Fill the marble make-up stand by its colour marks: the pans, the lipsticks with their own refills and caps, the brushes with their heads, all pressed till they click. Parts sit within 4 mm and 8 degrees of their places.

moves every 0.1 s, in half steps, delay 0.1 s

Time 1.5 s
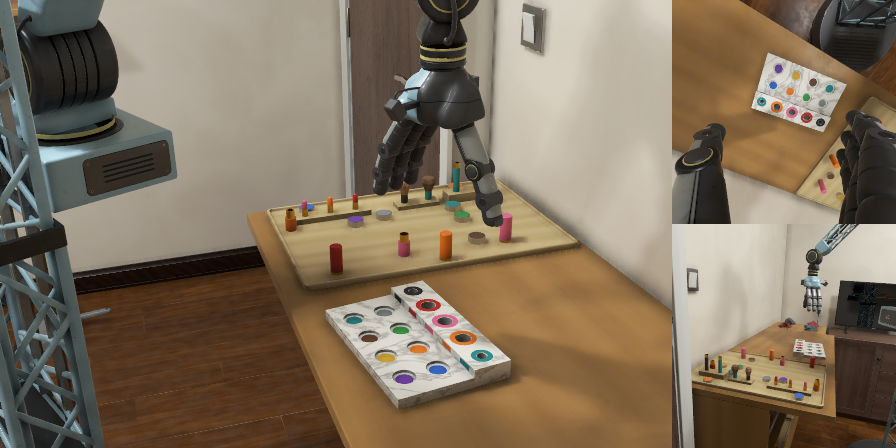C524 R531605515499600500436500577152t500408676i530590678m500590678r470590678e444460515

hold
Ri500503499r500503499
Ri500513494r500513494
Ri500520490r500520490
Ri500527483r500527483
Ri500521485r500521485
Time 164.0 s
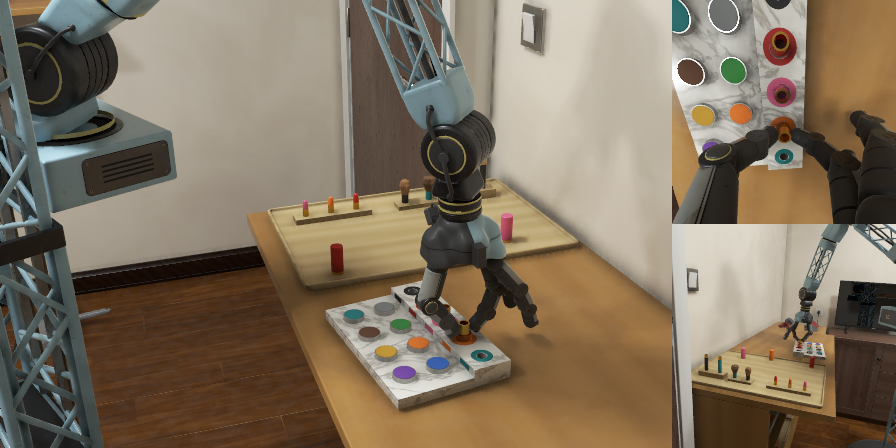C524 R541656516505600502595495530015t500480675i530595676m500519678r470594676e486486535

Rt500495500i500502499m500505500r500502499
Rt500490500i500514493m500508500r500515492
Rt500492500i500520489r500520489
Rr500520488
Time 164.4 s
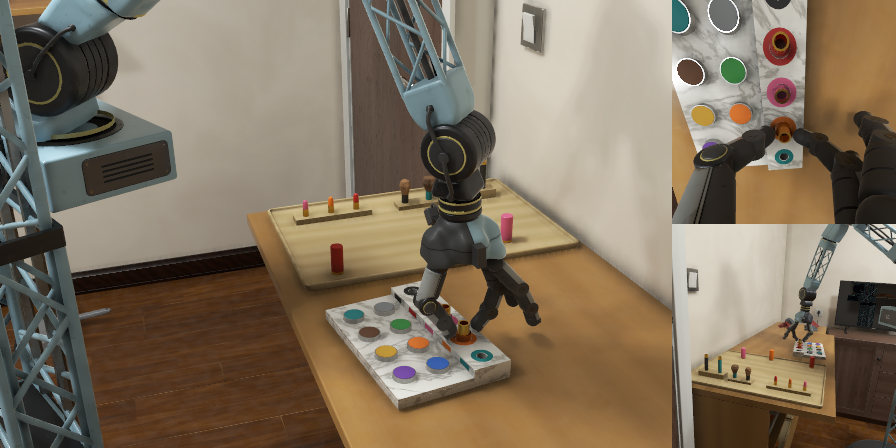C524 R541657516505600502595495530027t500474676i530603672m500524678r470603672e486486535

Ri500515489r500515489
R500492500i500511491r500510492
R498482503i500509493r500507494
R490470518500498500500i500505496
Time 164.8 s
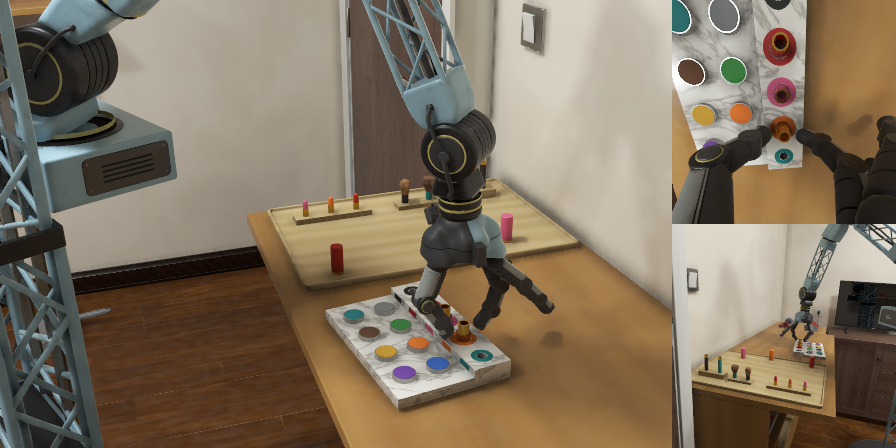C524 R541656516505600502595495530032t500471676i530621660m500527678r470622660e486486535

R480464537500496500500
R469464564500492500500
R461470582501490498500t500501500m500499500
R454476597501490498500t500504500m500496500
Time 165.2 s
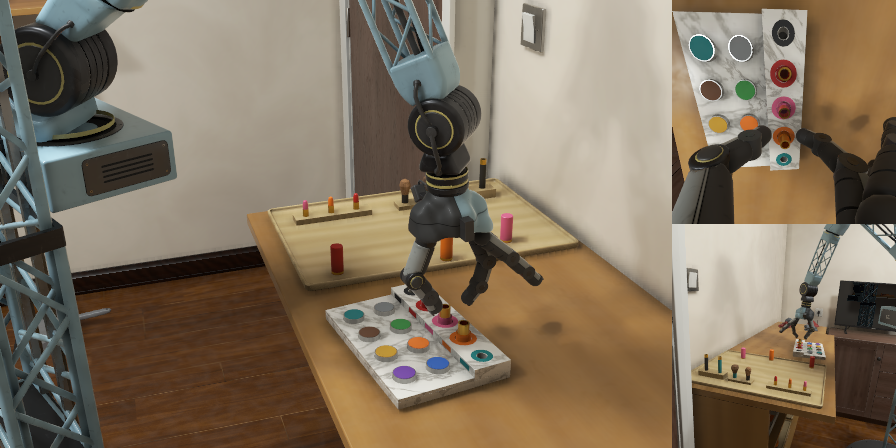C524 R536649525505600503594494534032t500471676i530624657m500527678r470624658e481479540

R451480602500488500500
R451484605500488500500t500501500m500499500
R451488605500488500500t500504499i500498502m500494498r500498502
R451490602501488498500t500502500i500501500m500499500r500501499
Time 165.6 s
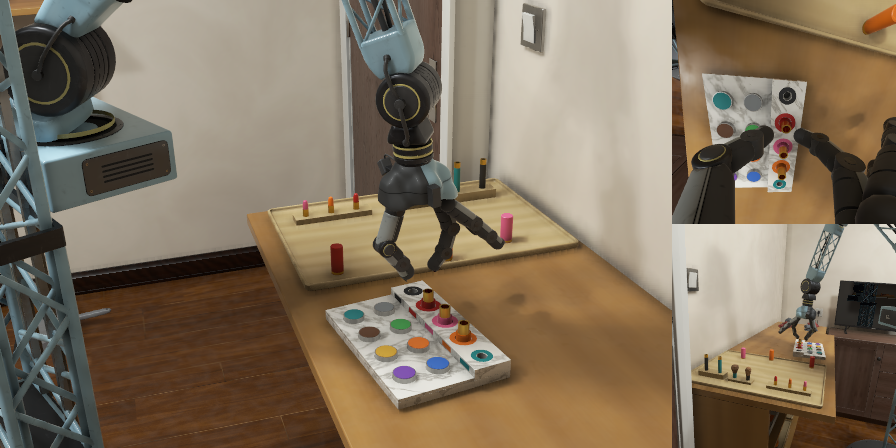C524 R526645545506600503591493541026t500474676i530624657m500523678r470624657e475471550

R449492603503488499500t500503499i500499501m500496499r500499501
R448494605502488501500t500500501i500501499m500502502r500501499
R450494606502488501500t500501500i500500499m500499500r500501499
R450496606501488498500t500505499i500499501m500493498r500499501
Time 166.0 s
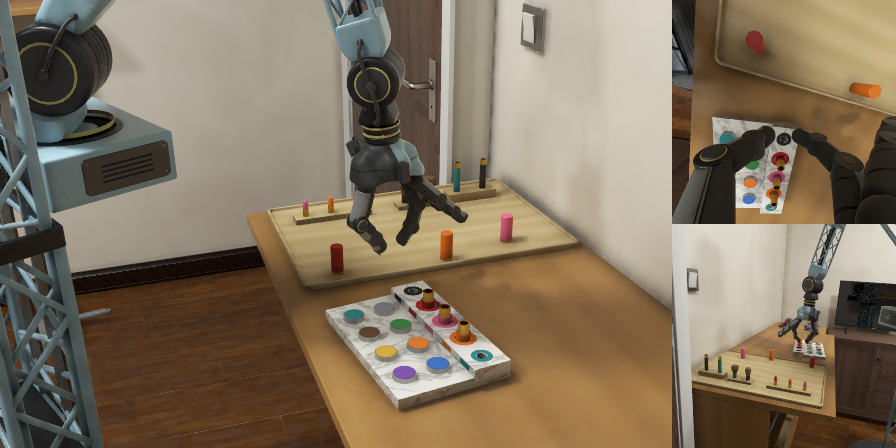C524 R516644566506600504587492549022t500476675i530623659m500522678r470623659e471467561

R449496603501488498500t500500501i500503497m500501500r500502498
R449498603503488499500t500499501
R451498605502488501500i500504496m500504502
R449500603500488500500i500504496r500503497
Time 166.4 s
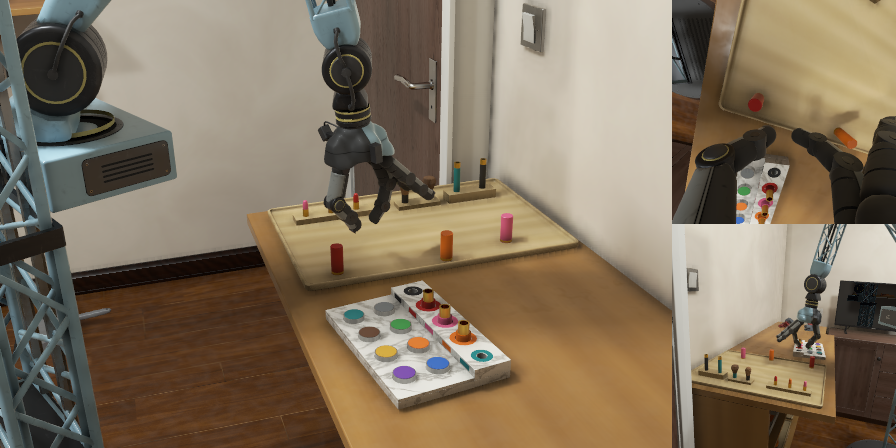C524 R505643587507600505583491556021t500477676i530622660m500521678r470622659e466464574

R450502606501486498500t500499500
R450504606503486499500i500503497
R449504603503488499500
R449506603503488499500
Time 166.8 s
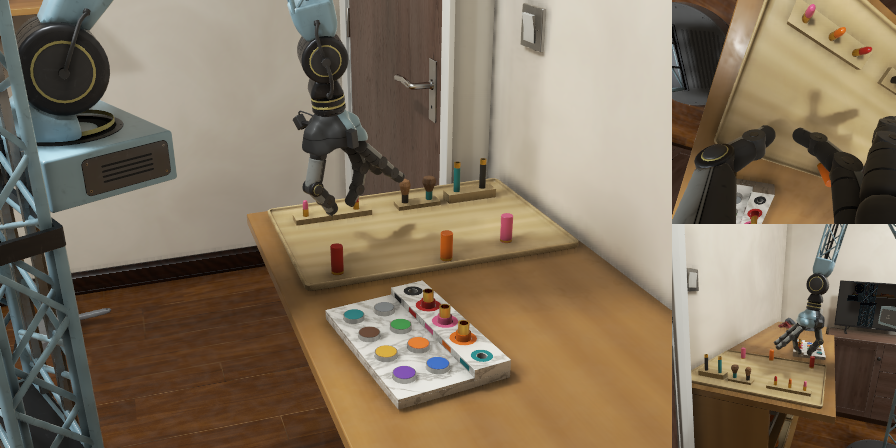C524 R495643609507600506577490563023t500476676i530621660m500522678r470622659e461464589

R448508605501488498500
R449510603501488498500i500503497
R452514600503488499500
R457516589503490499500
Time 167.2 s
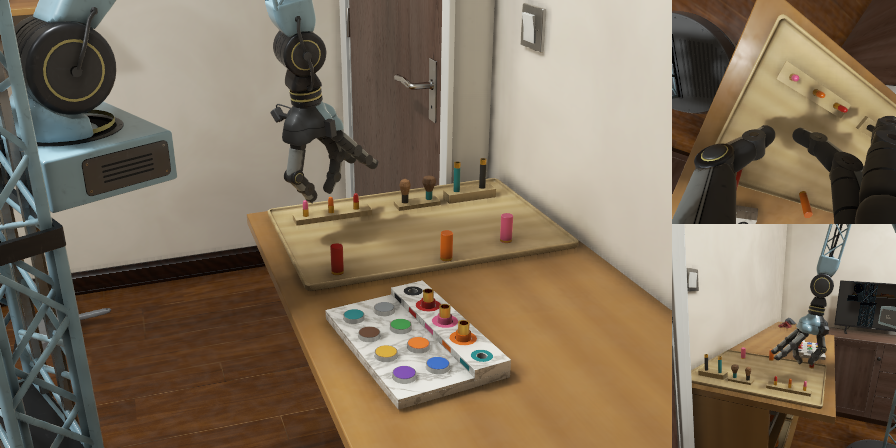C524 R484645630508599507571489569023t500476676i530620661m500522678r470622659e454465605

R465518573502492501500i500503497
R476520554500494500500
R484520535500496500500i500503497
R492514516i500503497
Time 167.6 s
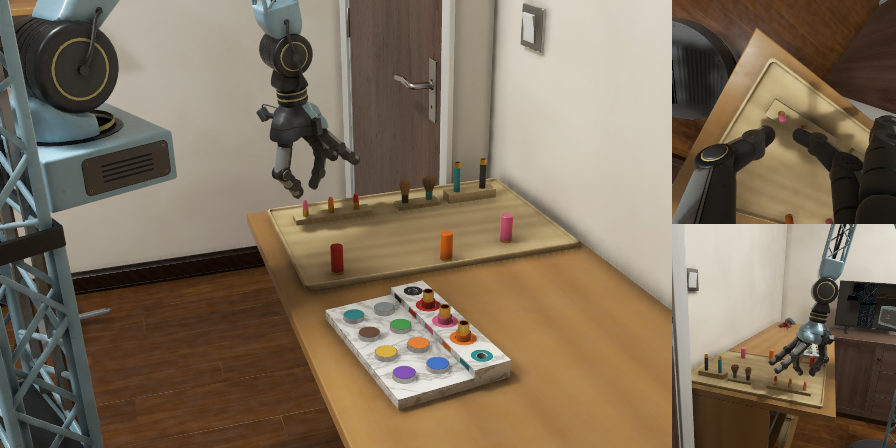C524 R478649643507599508568489573023t500476676i530618662m500522678r470622659e450469617

R497508505503498499500i500506494
hold
hold
hold
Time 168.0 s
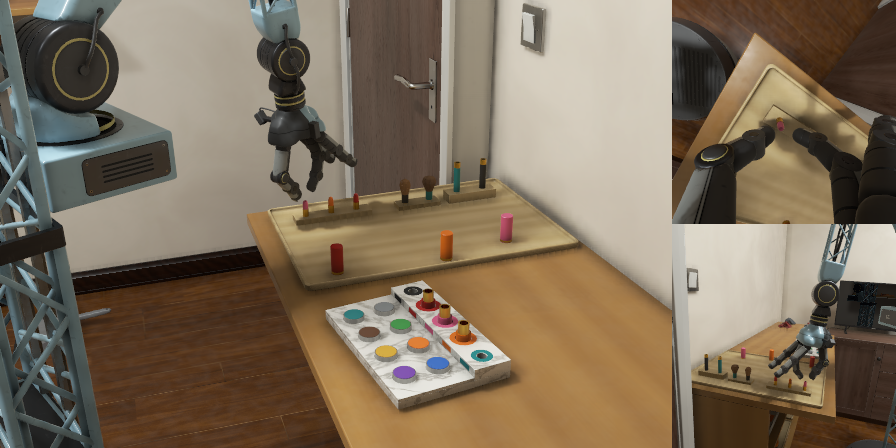C524 R477651645508599509567488573023t500476676i530618662m500522678r470622659e451470619

hold
hold
R501504498
R502512497497502501500
R502522497
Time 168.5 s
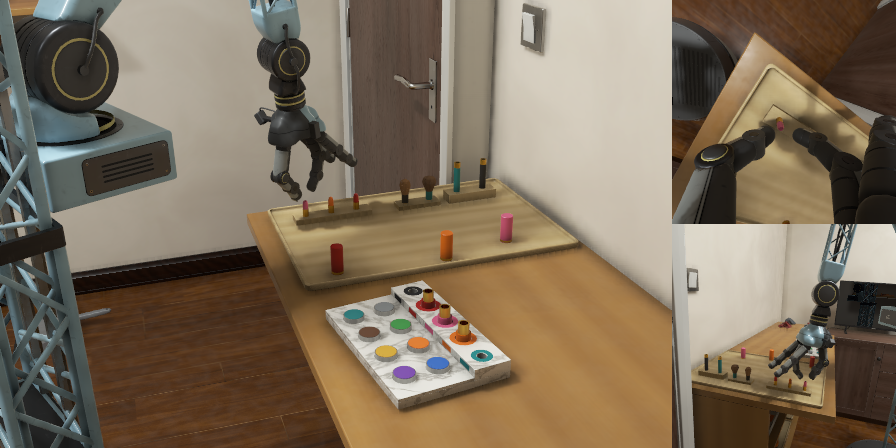C524 R477651645508599509567488573023t500476676i530619662m500522678r470622659e451470618

R500532500
R498536499
R500536500t500502500m500497500r500503497
R500526500t500505500m500494500
